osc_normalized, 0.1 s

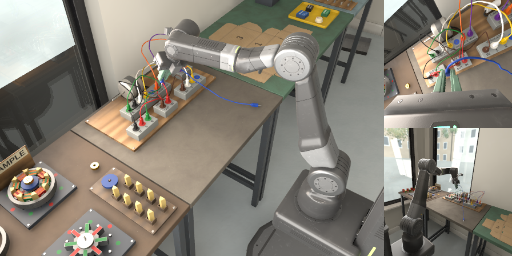R 699 62 1033, 45 7 -89, -35 -90 -25, 11. Base. Camera -49 845 1839, 44 -55 -71, -80 -60 -3

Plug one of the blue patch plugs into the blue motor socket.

[0.080, -0.064, 0.012, -0.060, -0.066, 0.068, 1.00, 0.000, 0.000, 0.000]
